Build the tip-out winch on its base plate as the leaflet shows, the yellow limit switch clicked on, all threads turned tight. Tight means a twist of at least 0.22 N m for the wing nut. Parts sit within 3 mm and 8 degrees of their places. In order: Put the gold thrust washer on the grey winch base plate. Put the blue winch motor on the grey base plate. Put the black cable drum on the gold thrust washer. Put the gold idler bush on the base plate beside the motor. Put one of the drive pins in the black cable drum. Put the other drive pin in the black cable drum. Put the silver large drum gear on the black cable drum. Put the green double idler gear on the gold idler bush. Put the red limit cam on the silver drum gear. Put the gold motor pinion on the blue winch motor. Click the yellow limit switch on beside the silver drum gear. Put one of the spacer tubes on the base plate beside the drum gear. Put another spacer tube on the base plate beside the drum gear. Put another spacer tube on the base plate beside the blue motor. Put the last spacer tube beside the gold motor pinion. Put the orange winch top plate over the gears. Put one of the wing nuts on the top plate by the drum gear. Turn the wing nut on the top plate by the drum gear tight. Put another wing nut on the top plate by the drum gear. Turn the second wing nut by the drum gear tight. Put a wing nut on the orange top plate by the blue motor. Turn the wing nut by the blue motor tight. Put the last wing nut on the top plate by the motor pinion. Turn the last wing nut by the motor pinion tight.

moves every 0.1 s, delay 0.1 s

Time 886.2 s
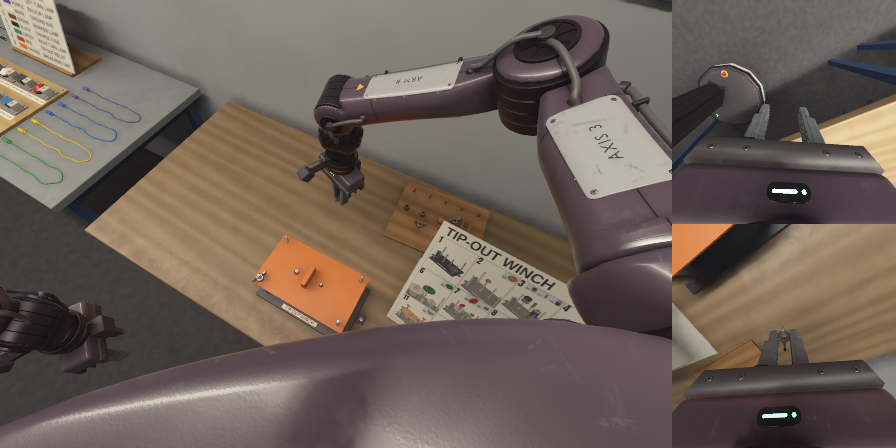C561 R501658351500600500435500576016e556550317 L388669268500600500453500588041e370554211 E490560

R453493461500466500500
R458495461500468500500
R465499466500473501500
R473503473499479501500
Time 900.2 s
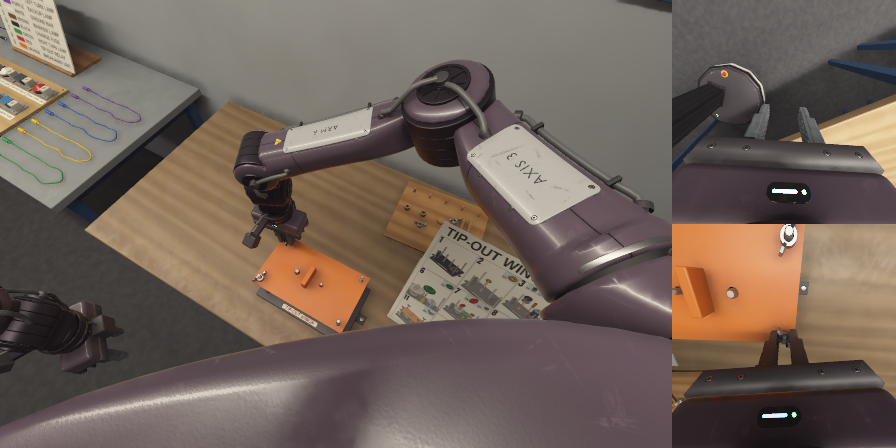C561 R471666327501600500410500544015e534560313 L388669268500600500453500588041e370554211 E490560

R501499499500524501500
R501499499500516500500
R501499499500513500500
R501499499500512500500
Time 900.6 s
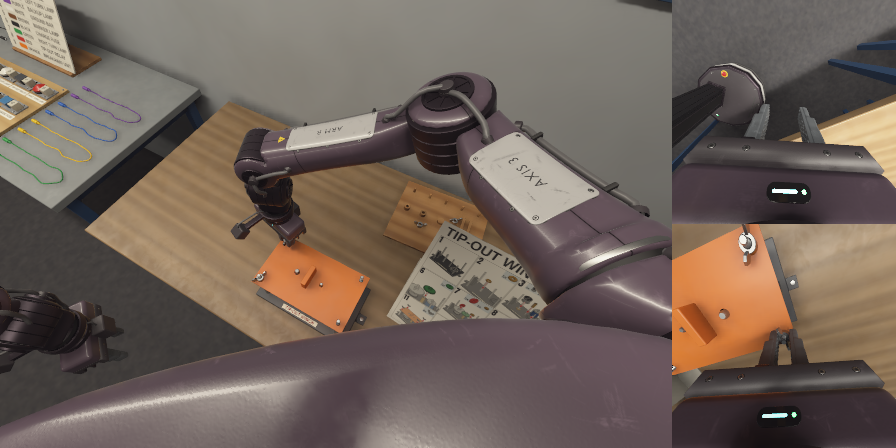C561 R471666327500600500429500570015e536563313 L388668268500600500453500588041e370554211 E490560

R501499499500511500500
R501499499501511500500
R501499499501510500500
R501499499500509501500
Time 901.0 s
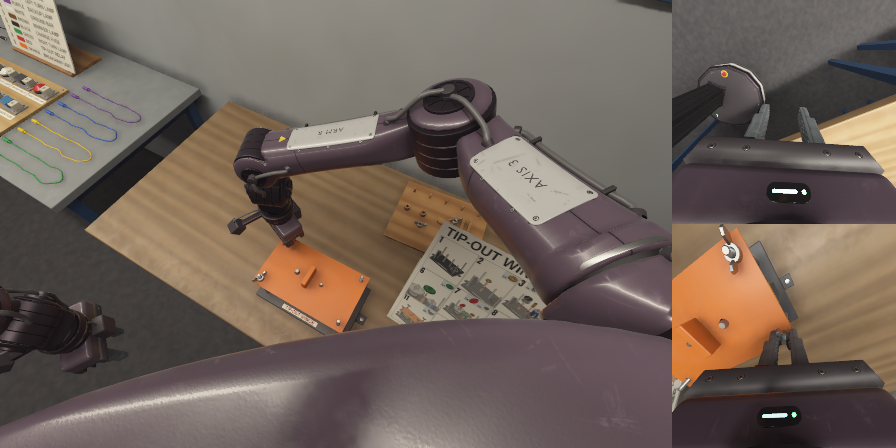C561 R471666327501600500440500580015e536565313 L388669269500600500453500588041e370554211 E490560

R501499499500508501500
R501499499500508500500
R501499499500508500500
R501499499500508500500
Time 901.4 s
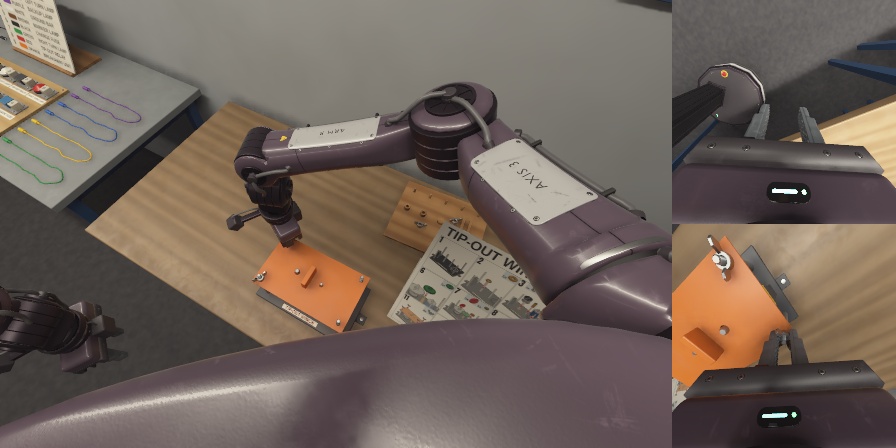C561 R471666327500600500450500587015e537566313 L388669269500600500453500588041e370554211 E490560

R501499499500508500500
R501499499500508500500
R501499499500508500500
R501499499500508501500
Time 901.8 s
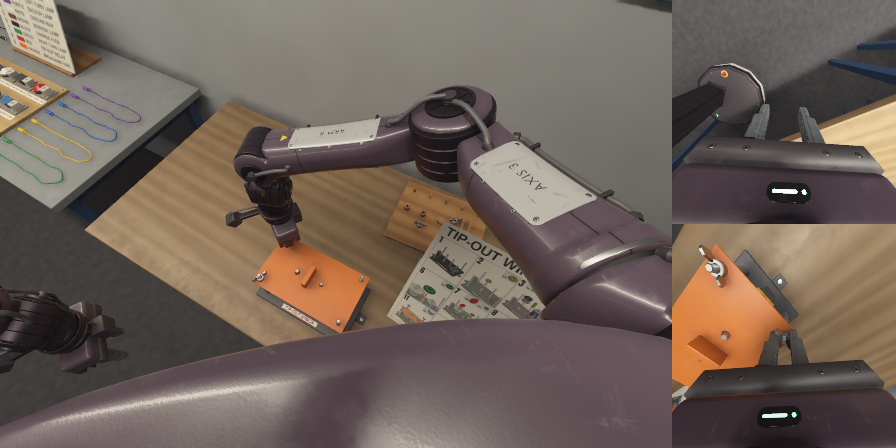C561 R471666327501600500459500591015e537567313 L388669269500600500453500588041e370554211 E490560

R501499499500509501500
R501499499500508500500
R501499499500506500500
hold
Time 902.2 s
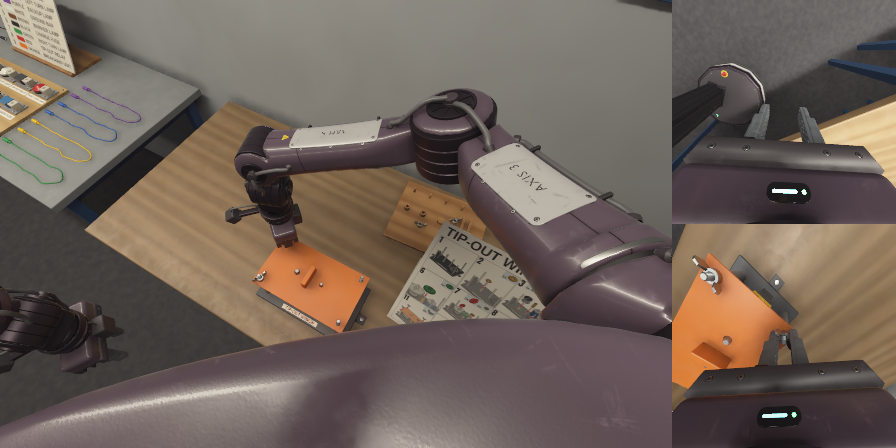C561 R471666327500600500468500595015e537568312 L388669268500600500453500588041e370554211 E490560

hold
R501499499500502500518
hold
hold
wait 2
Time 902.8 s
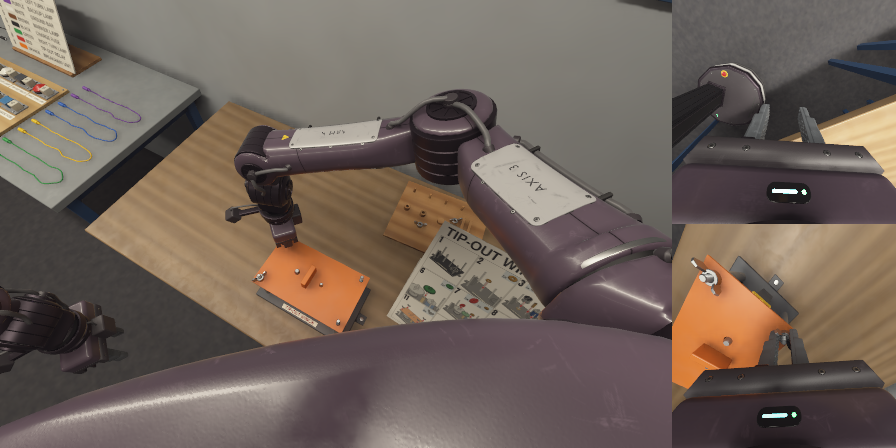C561 R471666327500600500469500595018e537568312 L388669269500600500453500588041e370554211 E490560

hold
hold
hold
R502488499e498490502
R503476499e503485504
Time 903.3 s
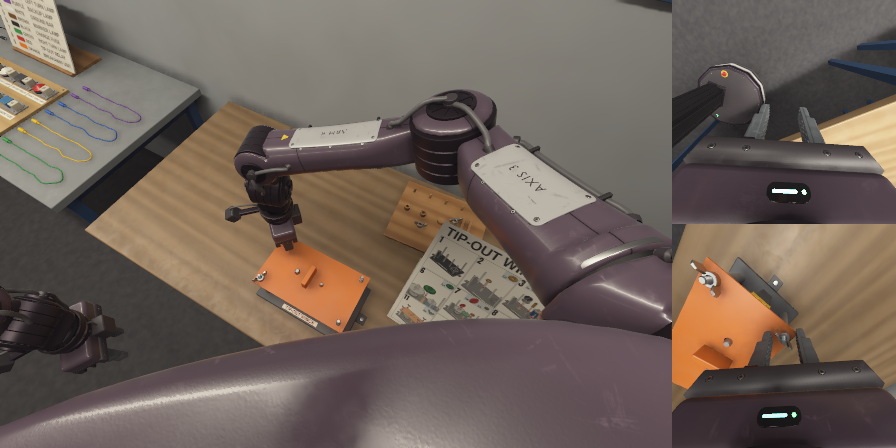C561 R471666327500600500470500595033e537568312 L388669269500600500453500588041e371554211 E490560

R510474502501501500500
R521479504500504500500
R538488509500507500500
R552496513500510500497
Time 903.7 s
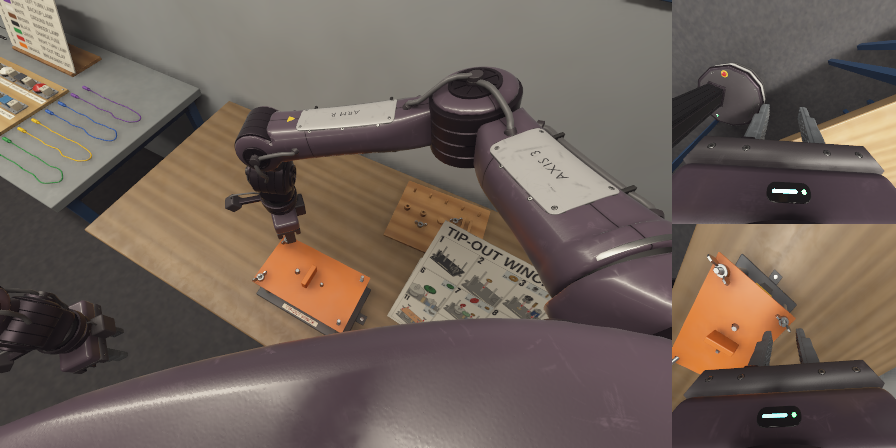C561 R474657328500600501471499596033e544562315 L388668269501600500453500588041e371554211 E490560

R559501515500511500500
R561504515500511500500e548497498
R561506515500512500500
R560507515500512500500
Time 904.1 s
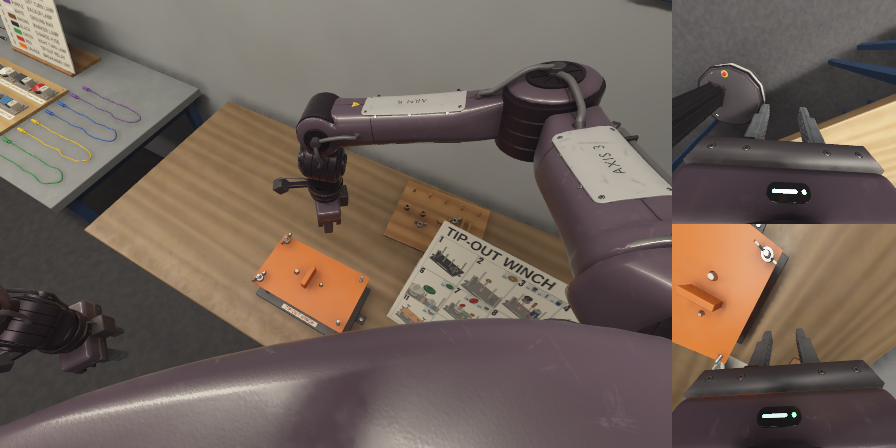C561 R499656335500600501488499599033e565561315 L388668268500600500453500588041e370554211 E490560

R560510514500511500500
R560511515500511500500
R561512515500512500500e535499485
R560513515500512500500e530499485
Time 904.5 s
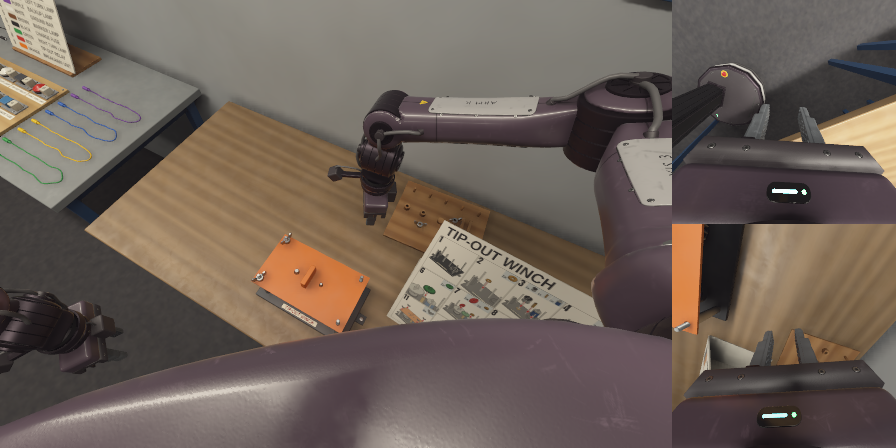C561 R525660342500600501506499600030e585561310 L388668268500600500453500588041e370554211 E490560

R559514515500511500497e526501485
R557516513500511500500e521504486
R549516512500510500500e514505490
R539517510500507500500e507505494
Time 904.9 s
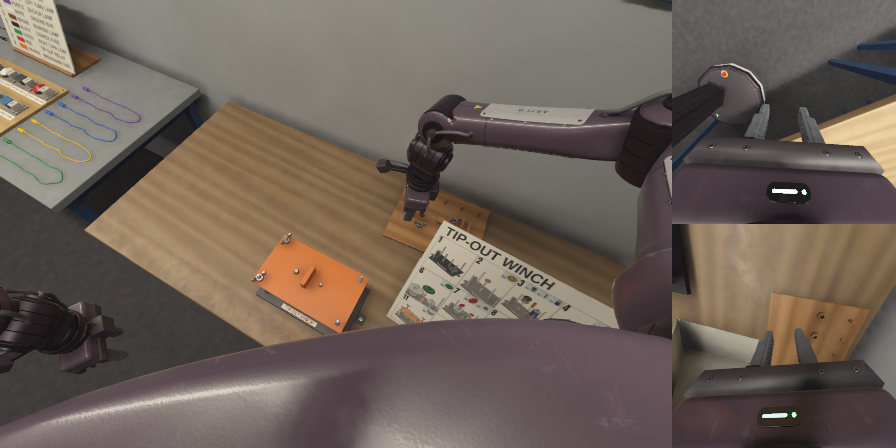C561 R551667348500600500524500597030e597562303 L387669268500600500453500588041e370554211 E490560

R523516505500504500500
R511514502501502500500
R503510500
R501505499
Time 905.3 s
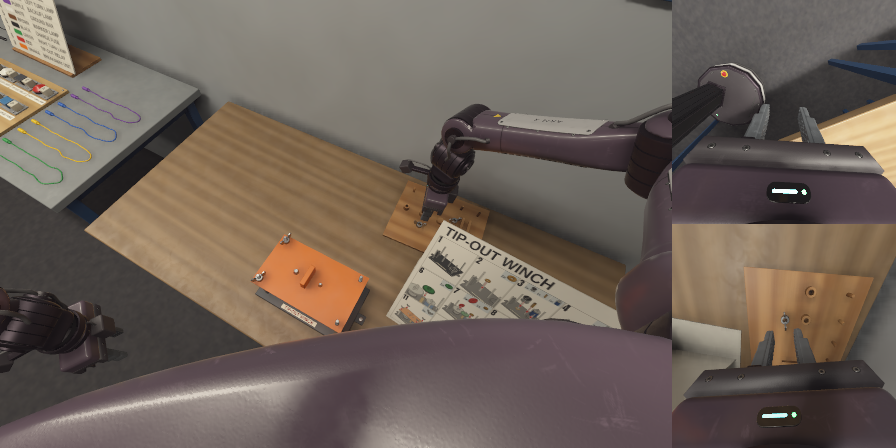C561 R562674351500600500531500595027e599564301 L387668269500600500453500588041e370554211 E490560

R500501499
hold
R500500499
hold
hold
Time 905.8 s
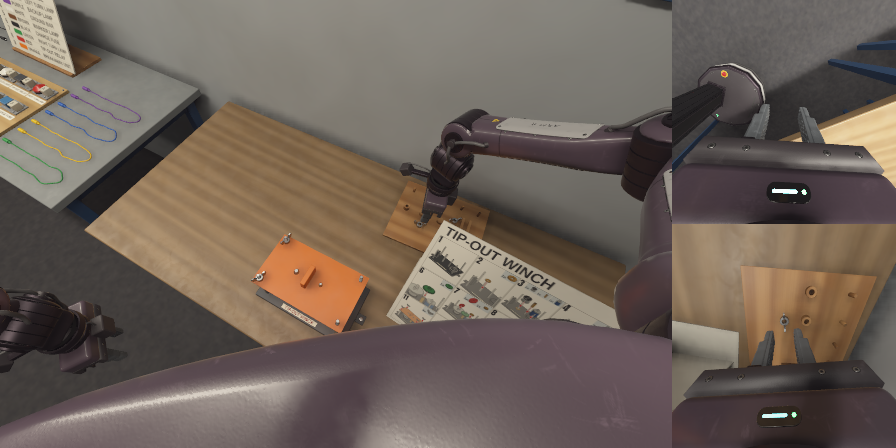C561 R562676351500600500531500595027e599565301 L387668269500600500453500588041e370554211 E490560

hold
hold
hold
hold
R500499499
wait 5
R500509499500501500500
R500520499499501500500
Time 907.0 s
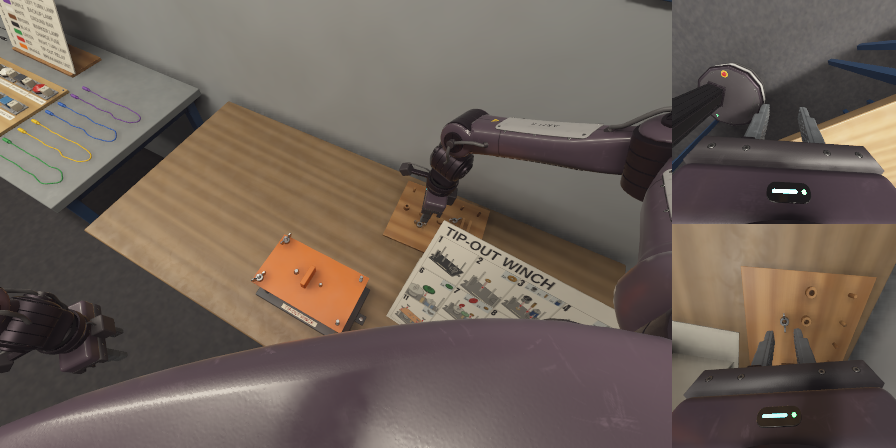C561 R562676352500600501531499595027e599565301 L387668269500600500453500588041e370554211 E490560

R501526499499501500500
R500527500
R500522499
R501514498
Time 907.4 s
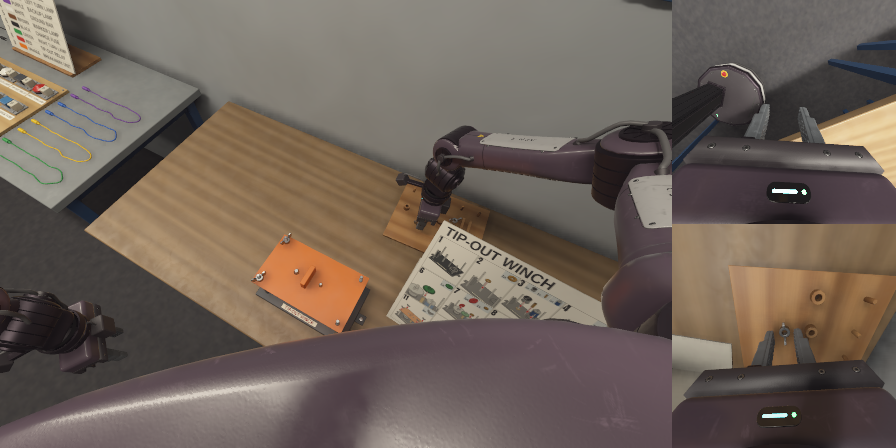C561 R562688351500600499532501595027e594571302 L387668268500600500453500588041e370554211 E490560

R501506499
R501501499
hold
R501500499500500500473
hold
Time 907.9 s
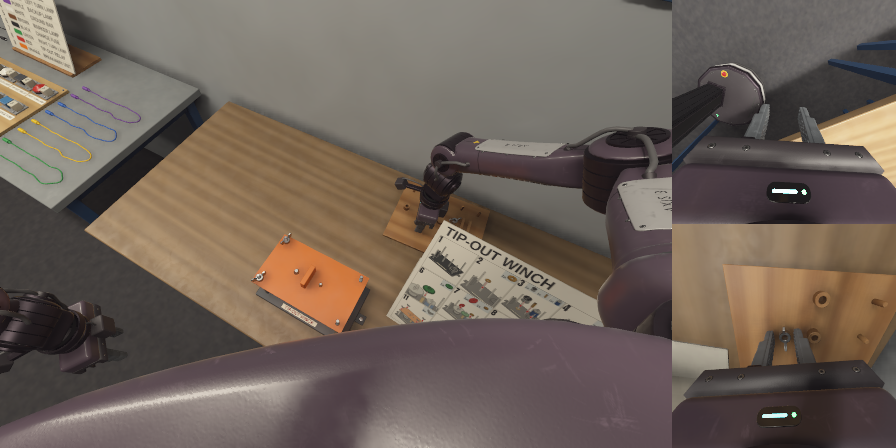C561 R562691351500600500532500595027e592573303 L387668268500600500453500588041e370554211 E490560

hold
hold
hold
hold
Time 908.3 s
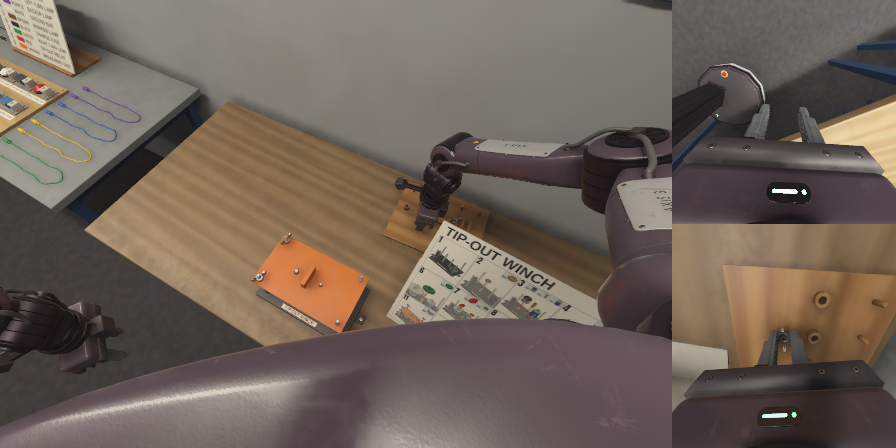C561 R562691351500600499532501595016e592573303 L387668268500600500453500588041e370554211 E490560

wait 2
R500488499
R498477498500498500500
R490471494500491500500
R479469488500483500500e503482503
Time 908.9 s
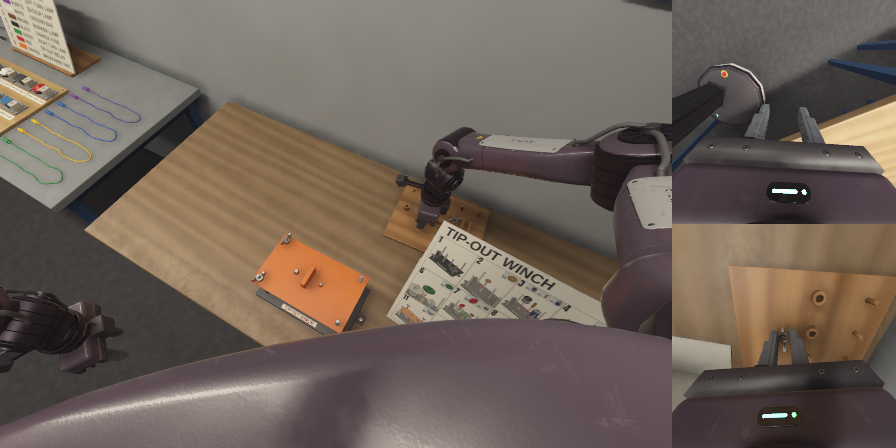C561 R561686351500600500531500595016e594571302 L387668268500600500453500588041e370554211 E490560

R468468482500473500500e499480506
R460468476500464500500e496480507
R457471470500460500500
R458473467499459500500
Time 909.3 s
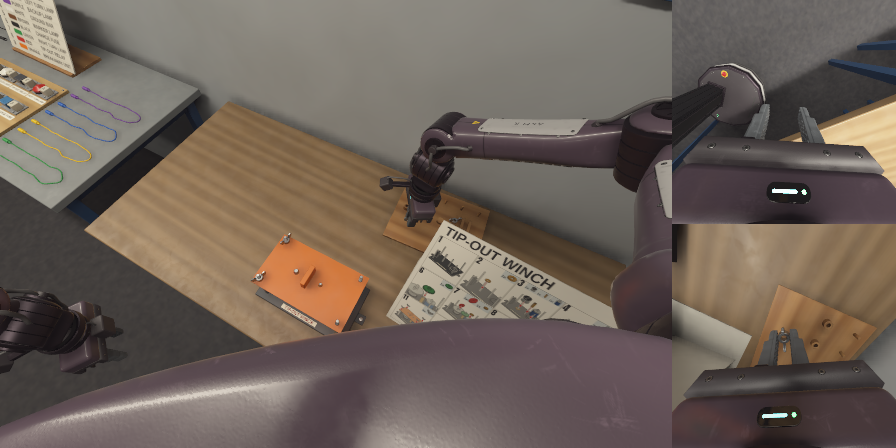C561 R548672344500600500492500600016e596562304 L387668268500600500453500588041e370554211 E490560

R461476463499458500500
R464478461500457500500
R467481458500458500500e484487510
R470484456499459500500
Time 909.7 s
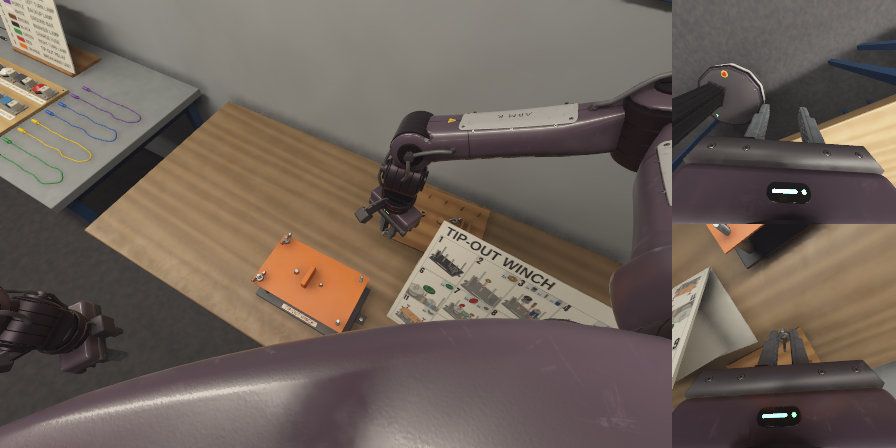C561 R530661329500600500433500575016e592557307 L388668269500600500453500588041e370554211 E490560

R475487457499461500500
R480491459499465501500
R485496465500472501500
R490500472500478500500
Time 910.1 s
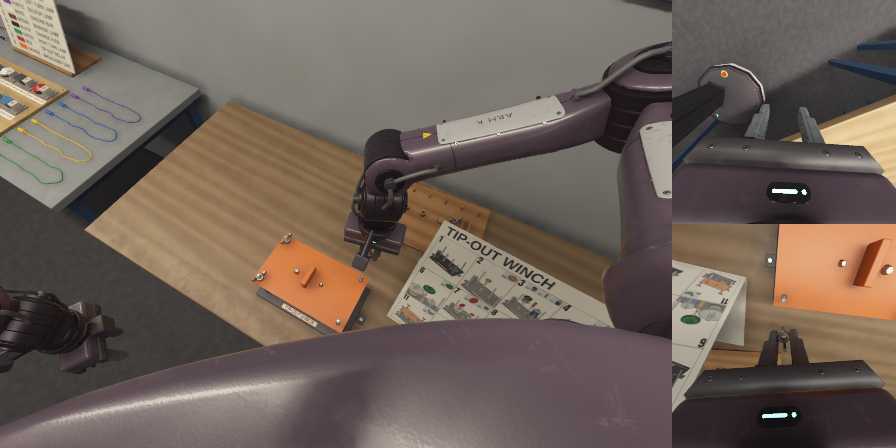C561 R519656311500600500403500524016e585553311 L388668269500600500453500588041e370554211 E490560

R495506482500487500500
R498510491500494500500
R500509497
R501505499
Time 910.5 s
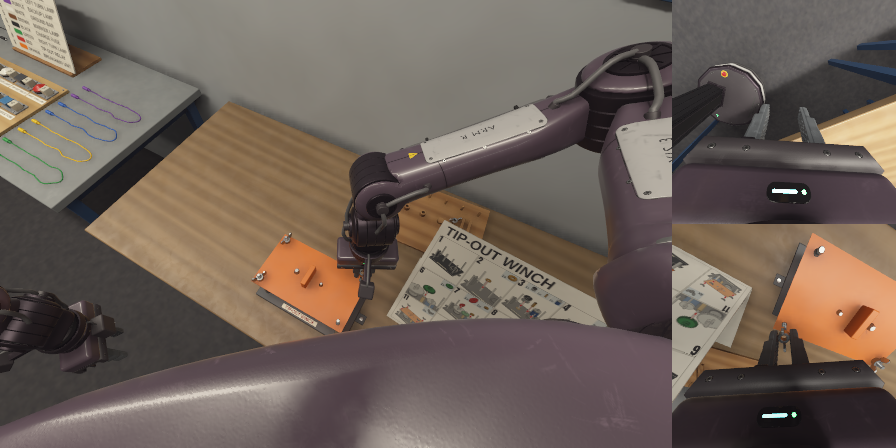C561 R515657303501600500400501503016e580555313 L388668269500600500453500588041e370554211 E490560

R501502499500500501500
hold
R502500499
hold
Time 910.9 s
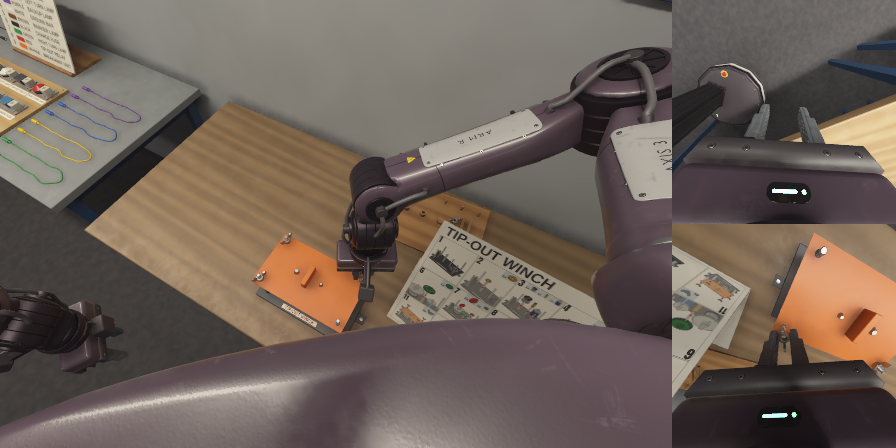C561 R515659302500600500400500501016e580556313 L388668269500600500453500588041e370554211 E490560

hold
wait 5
R501500499
R501502499
R502504499
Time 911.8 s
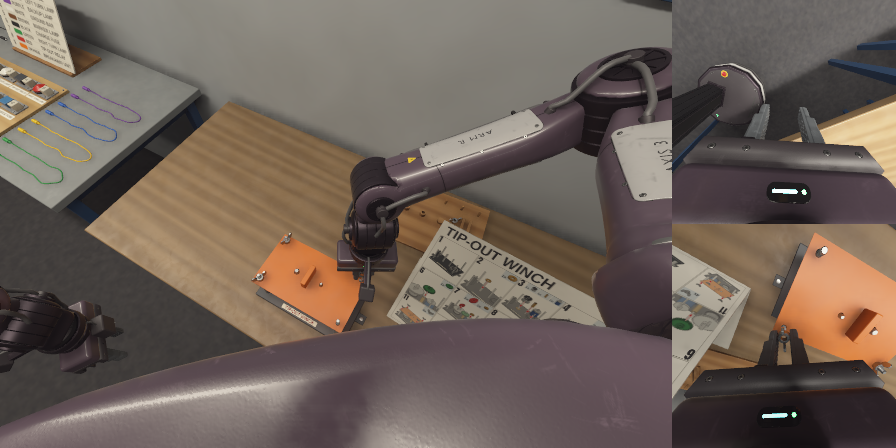C561 R515660302500600500400500501016e580556313 L388668269500600500453500588041e370554211 E490560

R502504499
R501504499
R501504499
R501504499
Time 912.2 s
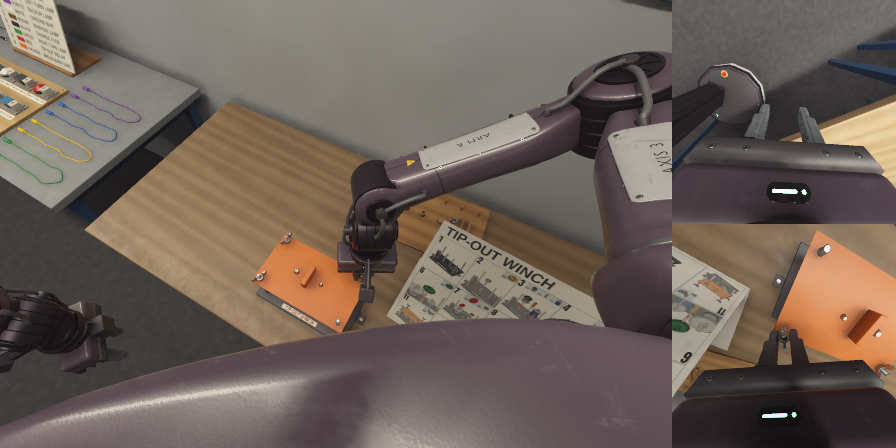C561 R515662302500600500400500501016e580557313 L388668269500600500453500588041e370554211 E490560

R501504499
R501504499
R501504499
R501504499
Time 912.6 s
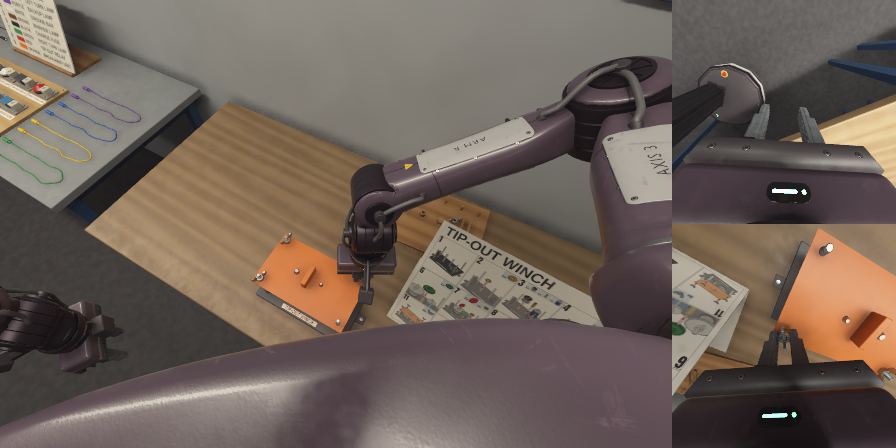C561 R515664302500600500400500501016e579558313 L388668269500600500453500588041e370554211 E490560

R501503499
Re497498501
R501499499500500500500
hold
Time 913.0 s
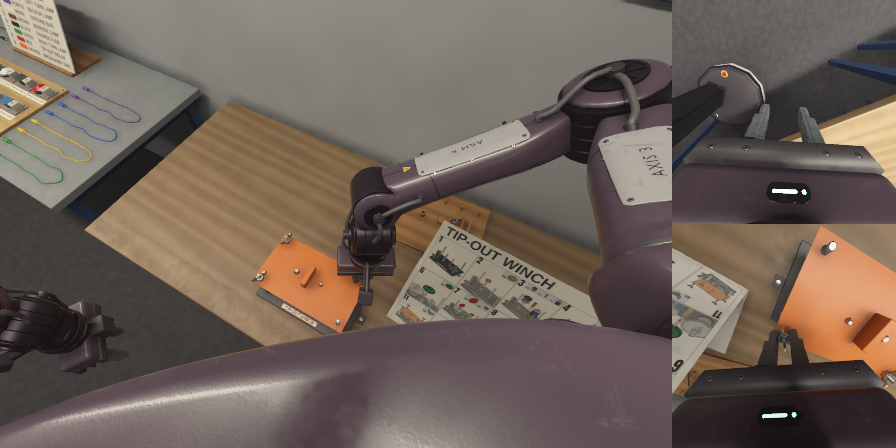C561 R515665302500600500400500501016e579559313 L388668269500600500453500588041e370554211 E490560

hold
R501499499500523500500
R501499499500545500500
R501499499500553500500
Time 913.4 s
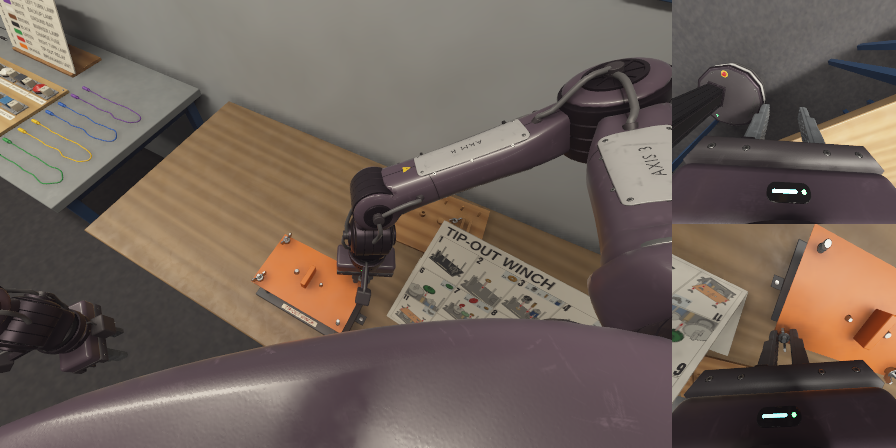C561 R515665302500600500401500515016e579560312 L388669269500600500453500588041e370554211 E490560

R501499499500553500500e503509497
R501499499500553500500
R501499499500550500522
R501499499500531500500
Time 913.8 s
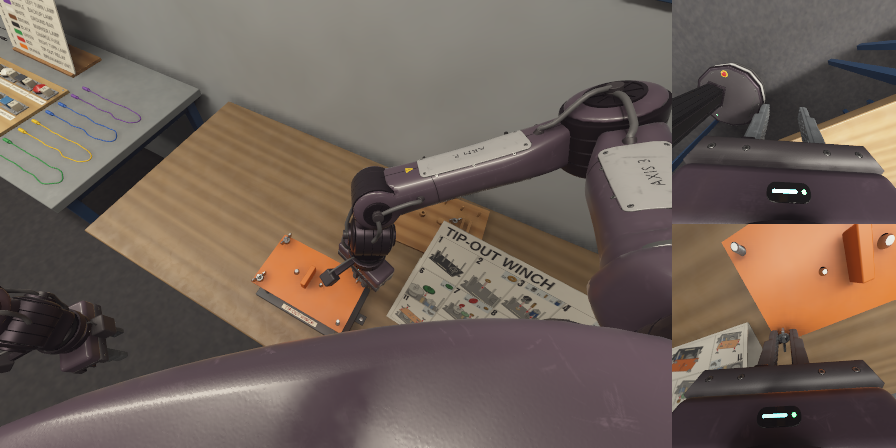C561 R515665302500600500434500575016e581565311 L388669269500600500453500588041e370554211 E490560

R501499499500511500500
hold
hold
hold
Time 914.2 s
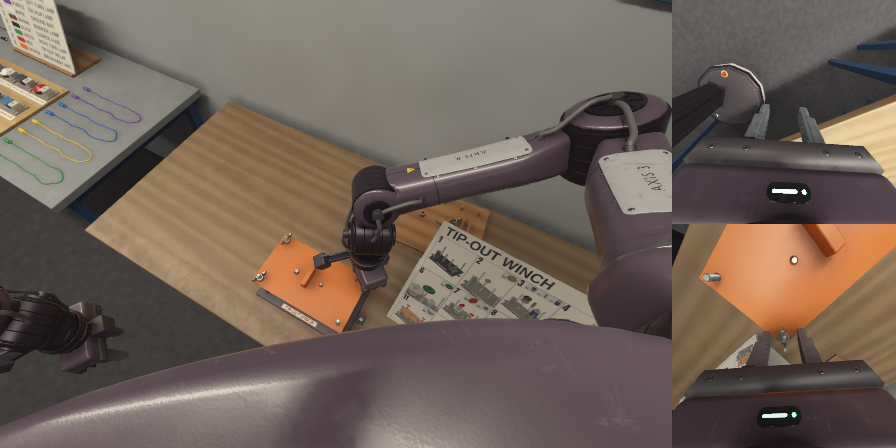C561 R515665302500600500468500595038e582567310 L388669269500600500453500588041e370554212 E490560

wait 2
R493500500500497500500
R485500500500495500500
R485499500500495500500
R488499503500495500500
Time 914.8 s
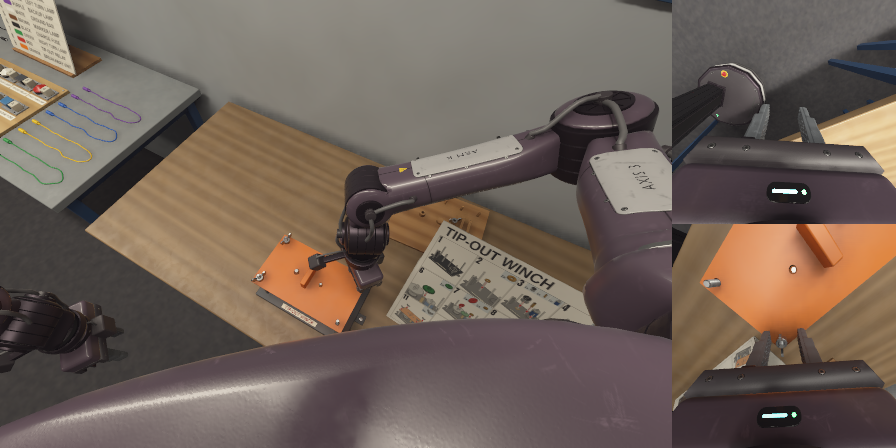C561 R511665302500600500464500593038e578567311 L388669269500600500453500588041e370554212 E490560

R490499510500495500500
R492500515500495500500
R496500515501494501500e494494503
R502499513501494501500
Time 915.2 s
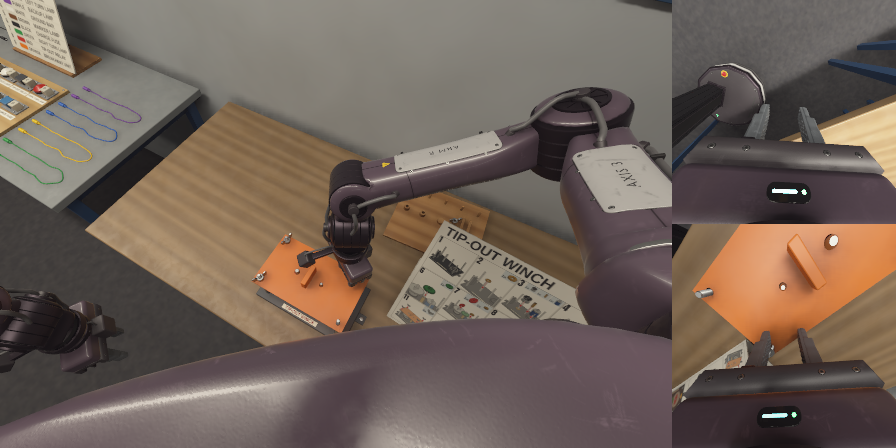C561 R507665305501600499458501591038e574567313 L388669269500600500453500588041e370554212 E490560

R514499513500495500500
R524500513500495500500
R524500508500495500500
R517500499500494500500
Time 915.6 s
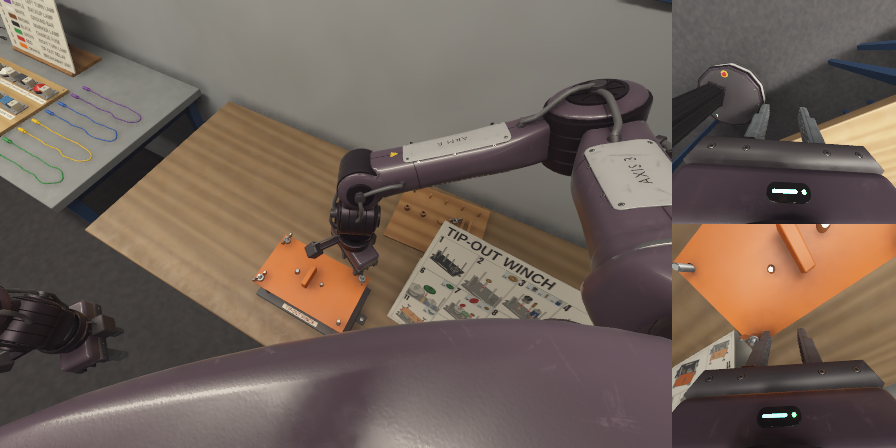C561 R512665312500600500449500586038e579564312 L388669269501600500453500588041e371554212 E490560

R513500489500494500500
R511499483501495500500
R507500483500495500500
R501500484500494500500
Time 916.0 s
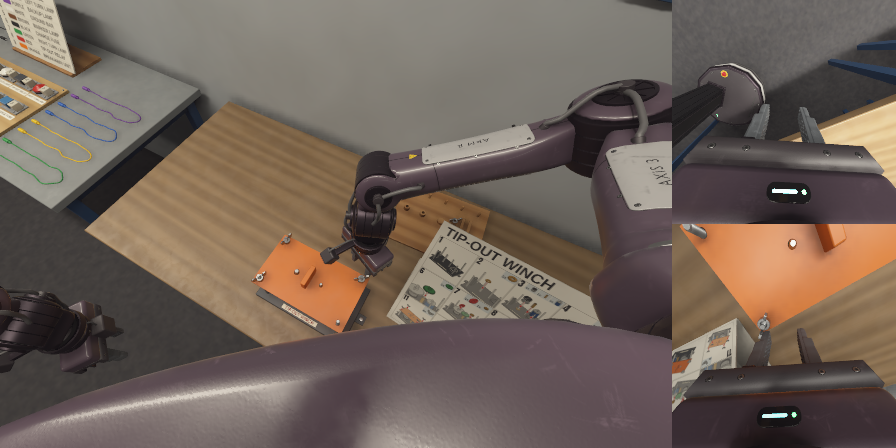C561 R516665310500600500443500582037e583563310 L388669269500600500453500588041e370554211 E490560

R490500481500494500500
R480500479500495500500
R479500485499495500500
R484499495500494500500
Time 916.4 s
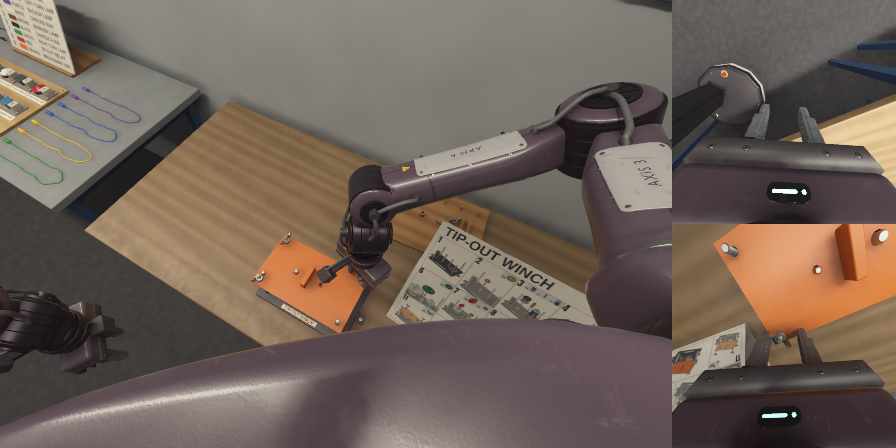C561 R514665303500600500436500577038e578565311 L387668269500600500453500588041e370554211 E490560

R486499505500495500500e484497505
R486500512500495500500
R491500513500495500500
R498499513500494501500
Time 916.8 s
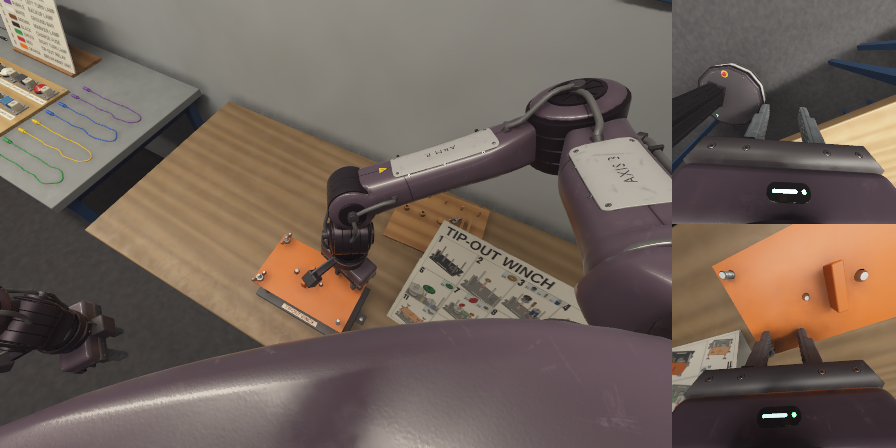C561 R506666304501600500430501571038e571565314 L388669269500600500453500588041e370554212 E490560

R509499516500494501500
R518499520501495500500
R519500514501495500500
R516500504500495500500
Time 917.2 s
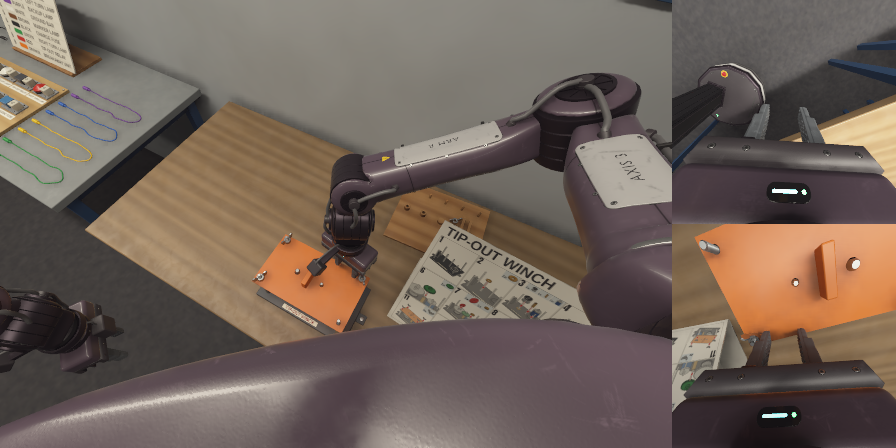C561 R509665311500600500424500565038e575563314 L388669269501600500453500588041e371554212 E490560

R516500494500494500500
R516500488500494500500
R512500486500495499500
R506500485500495499500
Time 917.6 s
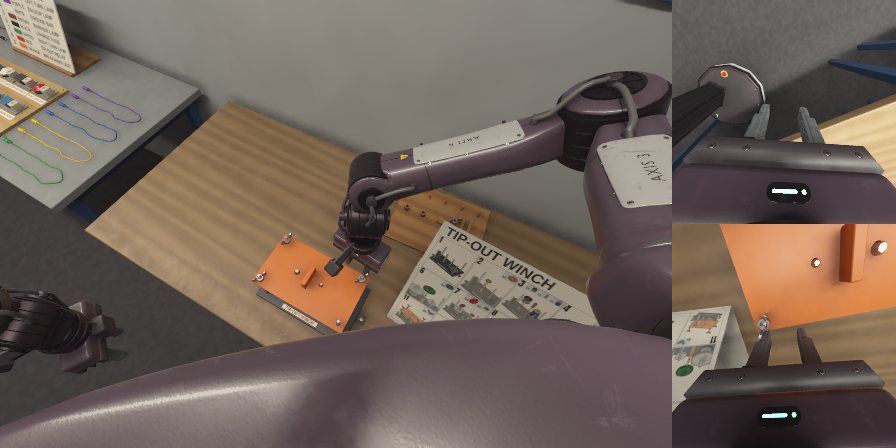C561 R514666309500600500419500558037e580562311 L388669269500600500453500588041e370554211 E490560

R496500479500494500500
R488499474500494500500
R485499478500495500500e481501506
R486500488500495500500
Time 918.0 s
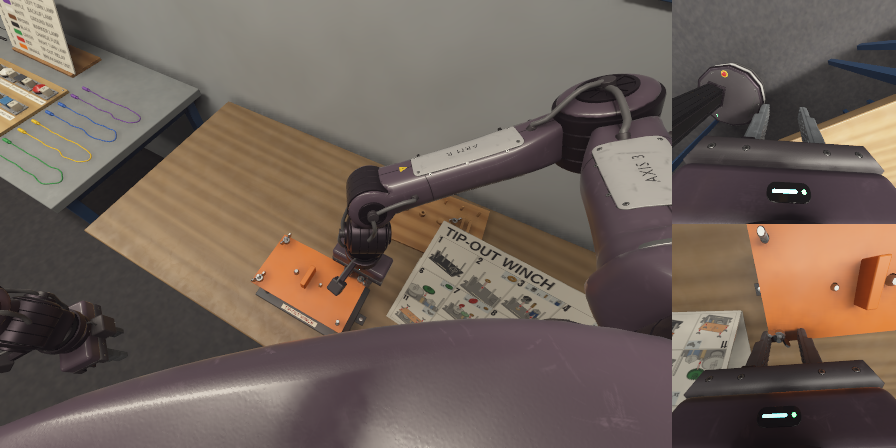C561 R513666301501600500414501551038e577563312 L387668268500600500453500588041e370554211 E490560

R485500500500494500500
R484500506500494501500
R487499509500495501500
R493499511500495500500
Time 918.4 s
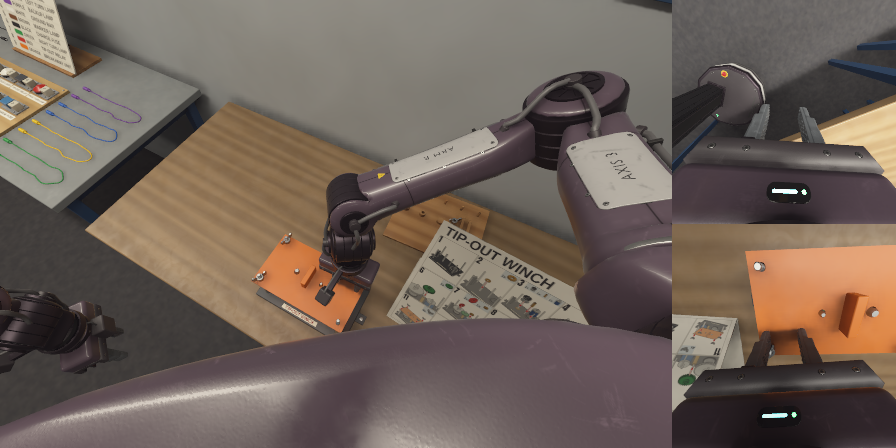C561 R507666300501600500410501544038e570563315 L388669269500600500453500588041e370554212 E490560

R502499519500495500500
R510500524500495501500
R513500520501495501500
R513499510500494500500
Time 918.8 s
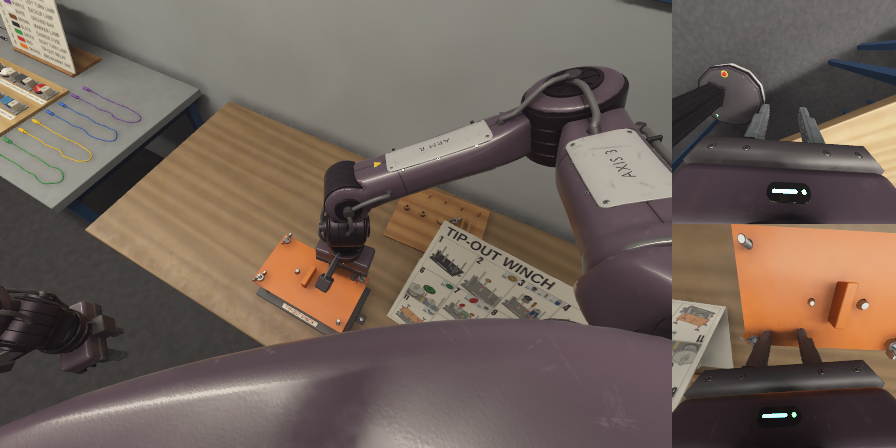C561 R506666306501600499407501537038e571562315 L388669269500600500453500588041e370554212 E490560

R516499499500494500500
R519500493500495500500
R517500489500495500500
R511500486500494500500
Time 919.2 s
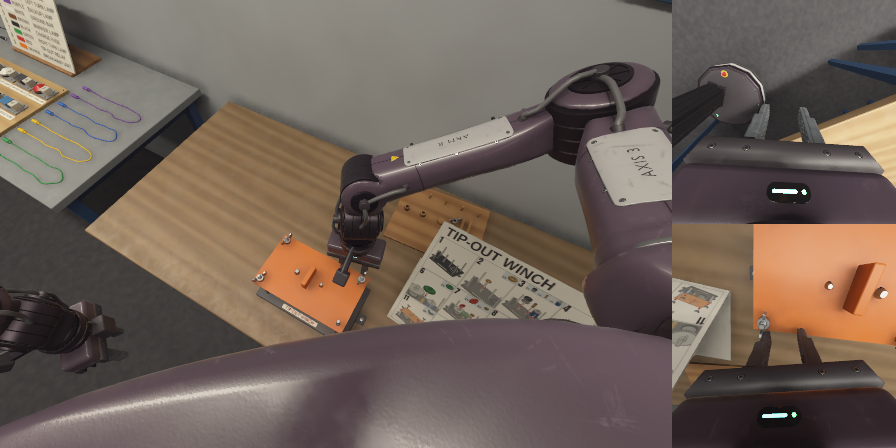C561 R512666309500600500404500529037e577560313 L388669269500600500453500588041e370554211 E490560

R503500478500494500500
R496500471500495500500
R493500474500495500500
R491500484500495500500e484500504
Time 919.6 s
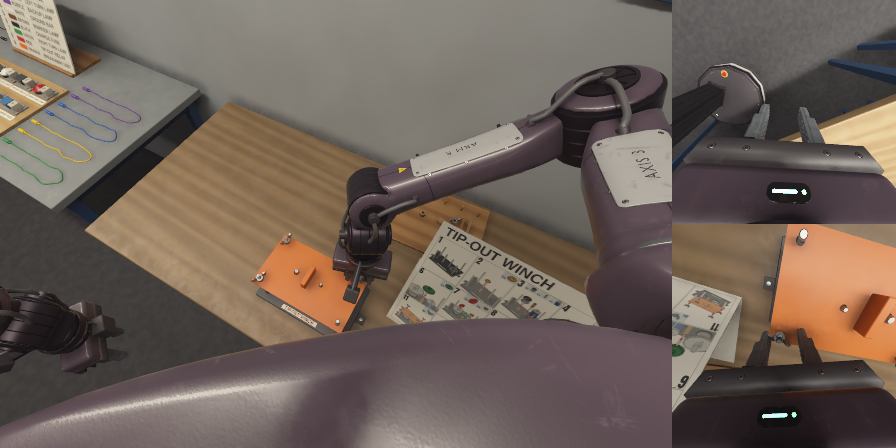C561 R513666301500600500402500520038e577561312 L388669268500600500453500588041e370554211 E490560

R486500494500495500500e479498505
R482499500500494500500e478501504
R484499504500494500500
R490499508500495500500
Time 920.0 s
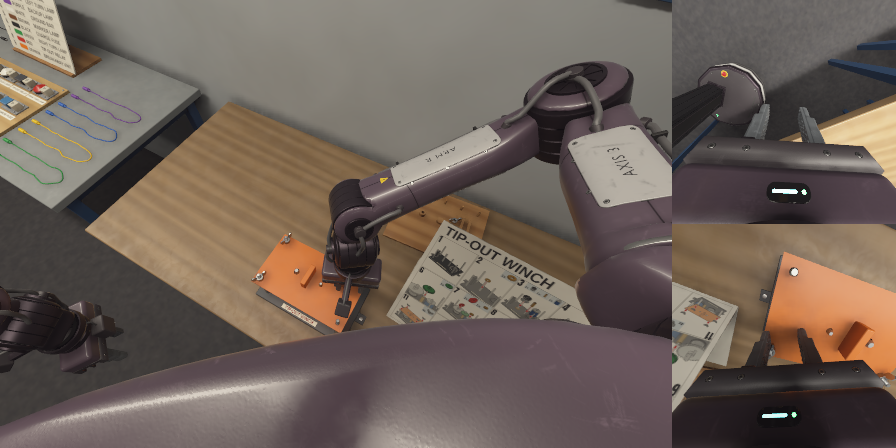C561 R507666298501600500401501512038e569561315 L388669269500600500453500588041e370554212 E490560

R497500517500495500500
R502500525500495501500
R506500522500495501500
R510500513500494500500
